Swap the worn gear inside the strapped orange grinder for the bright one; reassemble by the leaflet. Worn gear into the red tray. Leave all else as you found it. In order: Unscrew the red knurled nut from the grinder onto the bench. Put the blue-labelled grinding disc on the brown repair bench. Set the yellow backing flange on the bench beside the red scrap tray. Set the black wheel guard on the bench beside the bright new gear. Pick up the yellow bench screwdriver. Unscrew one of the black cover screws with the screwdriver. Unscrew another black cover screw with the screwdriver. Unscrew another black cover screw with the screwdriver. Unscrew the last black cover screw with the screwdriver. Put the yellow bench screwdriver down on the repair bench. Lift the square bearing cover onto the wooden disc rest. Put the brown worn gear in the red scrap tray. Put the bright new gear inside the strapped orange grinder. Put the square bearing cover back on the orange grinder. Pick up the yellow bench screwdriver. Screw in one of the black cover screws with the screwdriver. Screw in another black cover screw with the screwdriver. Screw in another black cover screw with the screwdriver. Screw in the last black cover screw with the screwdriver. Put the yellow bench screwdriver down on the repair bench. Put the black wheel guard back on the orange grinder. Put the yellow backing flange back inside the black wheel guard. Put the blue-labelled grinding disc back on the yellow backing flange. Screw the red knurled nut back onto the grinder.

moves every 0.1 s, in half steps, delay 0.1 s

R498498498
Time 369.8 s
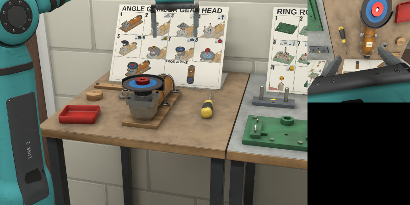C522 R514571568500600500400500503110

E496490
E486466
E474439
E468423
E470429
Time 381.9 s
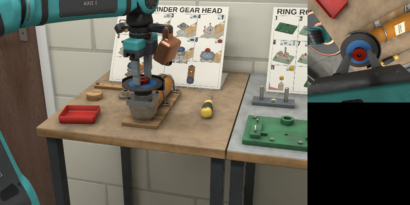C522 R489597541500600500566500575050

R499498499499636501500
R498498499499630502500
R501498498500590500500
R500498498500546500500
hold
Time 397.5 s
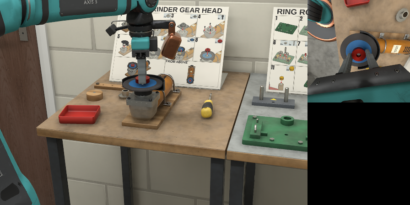C522 R490596542500600500480500598040

R497498495500360500500
R498498495500362500500
R498498496498362499500
R497498494499360499500
R497498495499360498500
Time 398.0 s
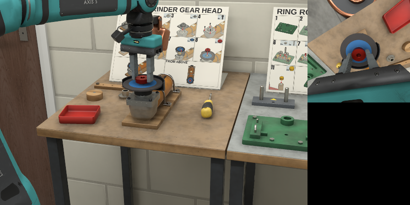C522 R490596542500600500405500531040

R498498494499360498500
R497498494500362500500
R498498496498362500500
R499498496498360499500
R498498495500360500500
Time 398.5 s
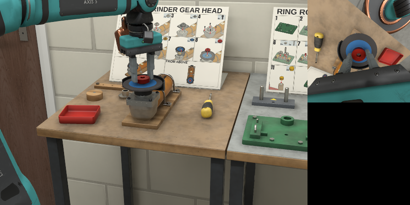C522 R490596542500600500425500434040

R498498496500360500500
R499498496500362500500
R498498496500362500500
R499498496500362500500
R498498496500368500500
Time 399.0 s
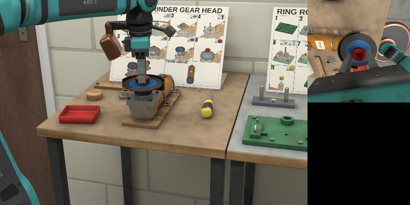C522 R490596542500600501520501402040

R498494498498408500500
R499492497498452499500
R499492497
R499494497
hold
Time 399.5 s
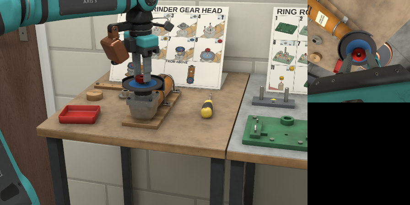C522 R490595541500600500557500418040

hold
R498486499
R500476497500502500500
R509460491500520500500
R518454485500542500500
R530466476500572500500
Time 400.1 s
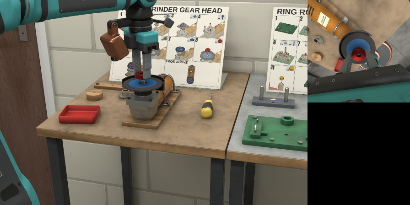C522 R490591541500600500552500415040

R538486468500594500500
R543504464500608500500
R544512461500614498500
R545514461500614498500
R544514461500614498500
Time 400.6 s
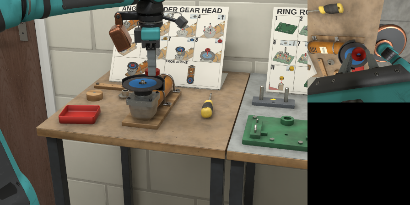C522 R499589534500600500481500402040

R545518462500614500500
R544522463500616500500
R544532463500616500500
R544540462499614499500
R544556462498614499500
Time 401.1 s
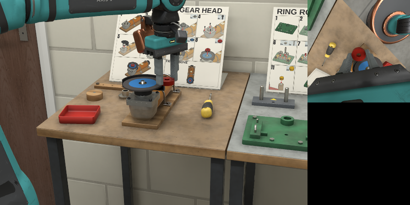C522 R509595526500600500412500452040

R543570462499612497500
R537588468500596498500
R528602474500576498500
R517608485500546498500
R507602493
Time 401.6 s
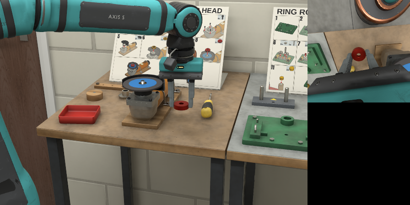C522 R517613520500600500403500524040

R501582496
R499556496
R498530499
R498512499
hold
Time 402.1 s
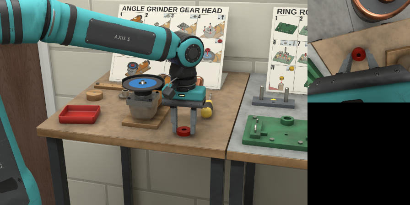C522 R518628519500600499404500528040

hold
R499498498500500500516
hold
hold
hold
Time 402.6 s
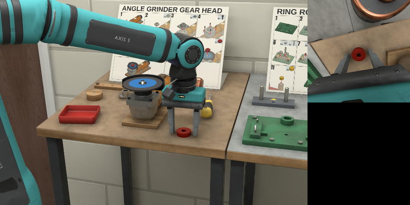C522 R518628519500600499404500528056

R499486498
R499462498
R498432499
R494404500
R485388505
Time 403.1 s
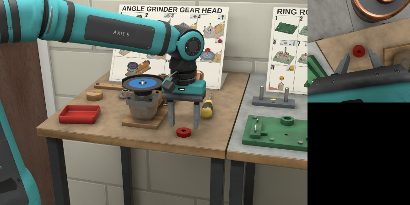C522 R518618519500600500404500528056

R472384512
R456390521500500500540
R441398528501500502540
R429406534501500502540
R420416538501500502524
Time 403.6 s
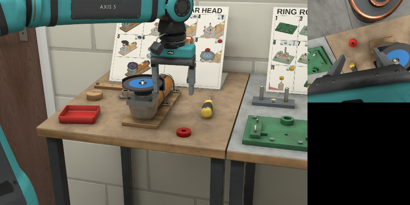C522 R508595524500600500404500528104

R414422542
R411428543
R418438539
R432450532
R454466522
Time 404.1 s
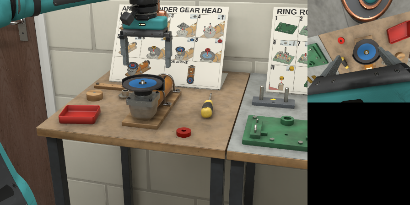C522 R491580533501600499404501528110

R476482511
R490494503
hold
hold
hold
R498520494
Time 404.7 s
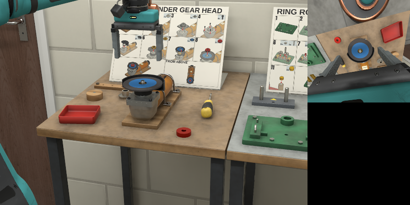C522 R488578535500600500404500528110

R498544492
R497574490
R497590490
R498584492
R498568494
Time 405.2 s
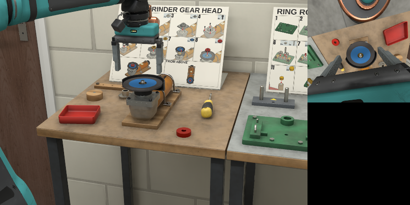C522 R487591534500600499404500528110

R499546498
R501532502
R502518506
R502508508
hold
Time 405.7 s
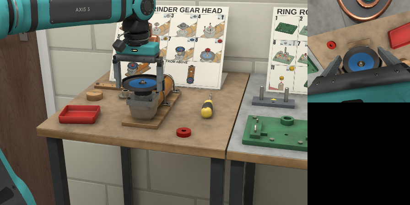C522 R487600534500600500404500528110

R501500502
hold
R499498498500500500460
R499498498500500500460
R499498498500500500460
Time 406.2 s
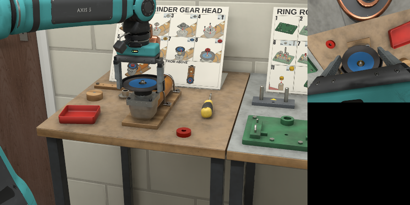C522 R488601535500600500404500528104

R499498498502500499490
R499498496502500499490
R499498496500500500490
hold
hold
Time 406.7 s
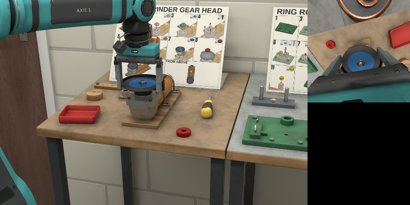C522 R487601535500600500404500528104

hold
hold
R501470498
R505446494
R528438475
R557450452
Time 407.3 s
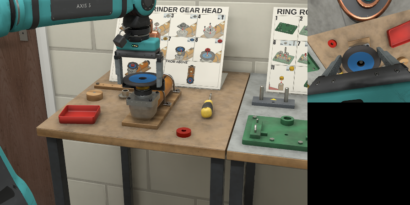C522 R490593533500600500404500528104

R582474432
R594496422
R597512419
R596526422
R577554436
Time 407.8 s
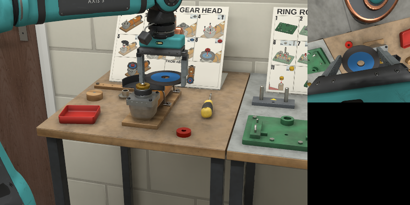C522 R508593518499600500404499528104

R557584452
R531610472
R514620485
R502614493
R499600496
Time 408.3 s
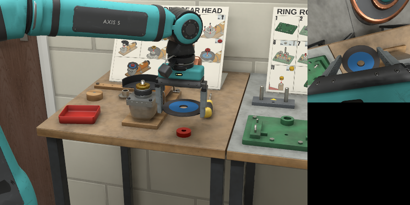C522 R516616512499600499404500528104

R498576499
R498554499
R498528499
R499510498
hold
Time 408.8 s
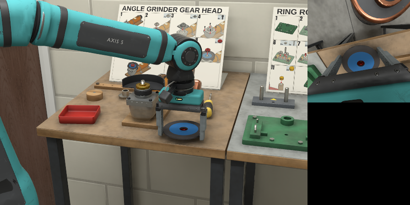C522 R516627512500600500404500528104

hold
R499500498500502500510
hold
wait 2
R497496497
R496492493
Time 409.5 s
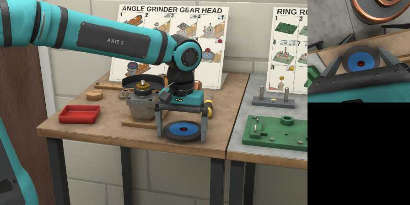C522 R516627512500600499404500529110

R498476492
R499456496
R499428502
R494404508
R485392519500500500460
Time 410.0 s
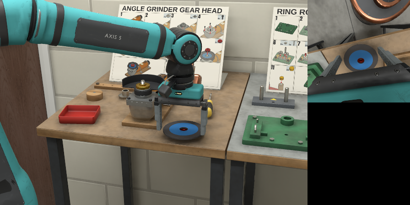C522 R515619512500600500404500529110

R471392534500500500460
R456400549500500500460
R447406558500498500469
R439416567
R434426572
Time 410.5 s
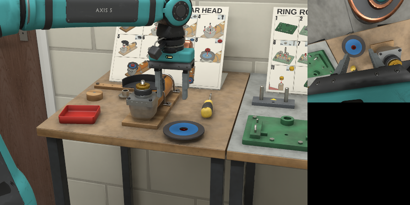C522 R508597521500600499404501529056

R429436577
R427440578
R434448572
R446458558
R464472540
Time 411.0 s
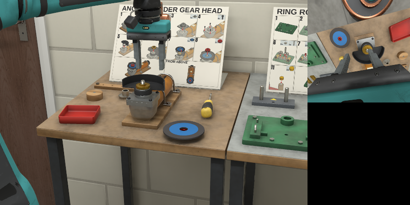C522 R493583538501600499404501528056

R481486520
R492494507
hold
hold
hold
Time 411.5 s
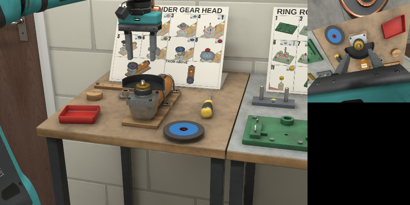C522 R490581542500600499404500528056

R499526498
R499556498502502499500
R499584498
R499590498
R499578498
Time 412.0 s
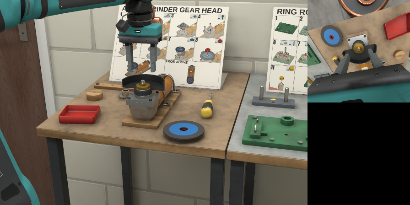C522 R490593542500600500404500529056

R499556498
R499532498
hold
hold
hold
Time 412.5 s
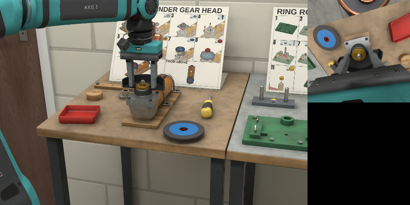C522 R490601542500600500404500529056

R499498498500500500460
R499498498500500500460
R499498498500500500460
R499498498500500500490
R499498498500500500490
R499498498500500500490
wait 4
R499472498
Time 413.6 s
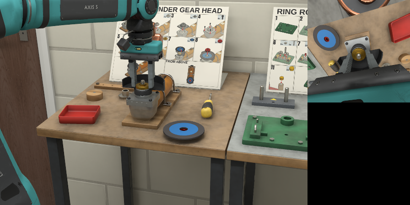C522 R490601542500600500404500529040

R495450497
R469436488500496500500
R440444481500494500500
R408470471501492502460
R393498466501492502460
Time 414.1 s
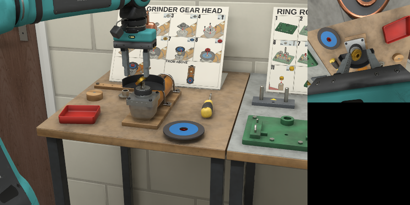C522 R481591539501600500404501526041

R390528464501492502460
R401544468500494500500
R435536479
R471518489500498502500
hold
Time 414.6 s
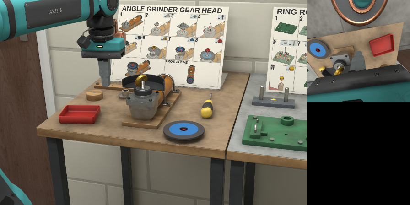C522 R464597534501600500403501522000

R500500498
R500498500500502500540
R503494505505516497540
R509490514509532496540
R514484523517554494535
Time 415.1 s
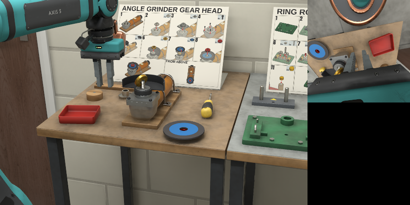C522 R464597535501600502405501530040

R518480530520568491500
R520476533522578486500
R523476533523582483500
R525476531519582479500
R526478531519582477500
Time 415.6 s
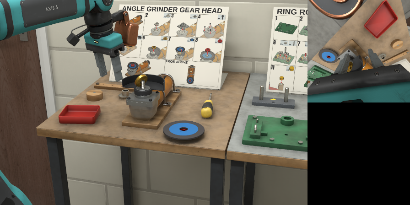C522 R469592542516598513436501577056

R525480529514582473500
R526482526514580471500
R526484525508580468500
R526486523507580466500
R524488521501580464500
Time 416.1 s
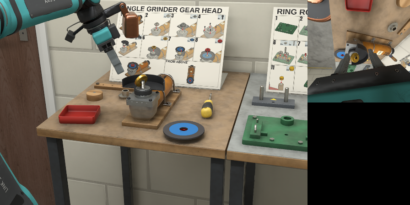C522 R474588548543590502493501600056

R523490520497578464500
R521490517492578462500
R519492515488578464500
R517492514482578466500
R514492513478578468500
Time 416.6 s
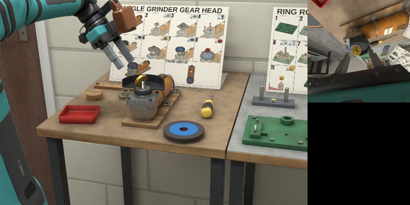C522 R479587552557575467550500587056

R510492510478568474500
R508494507481554482500
R504496502488532490500
R501496499
hold
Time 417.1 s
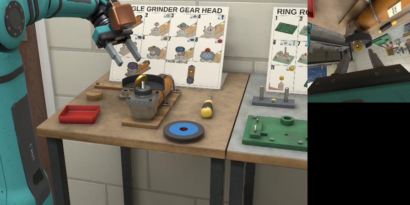C522 R481586554550562440577500564056

hold
hold
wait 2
R509512486497500497500
R516526474495500496500
R526540459494500495500
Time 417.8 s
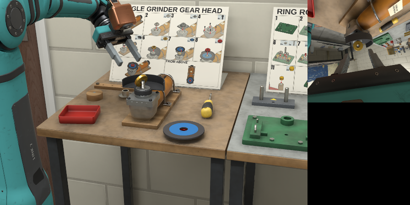C522 R481587553550561439577500563056

R531544453494498495500
R530538457
R524530468
R518520476
R513514482
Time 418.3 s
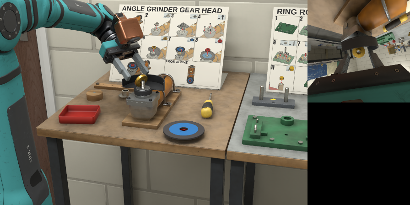C522 R487596545552558437577501564056

R507508488
hold
hold
hold
R500496497501500498460
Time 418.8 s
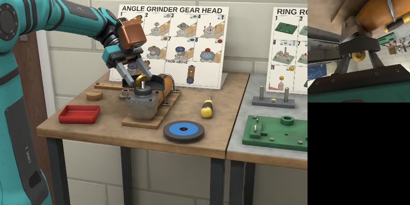C522 R489597543552558437577500564056

R500498497501500498460
R500498497500500500460
hold
hold
hold
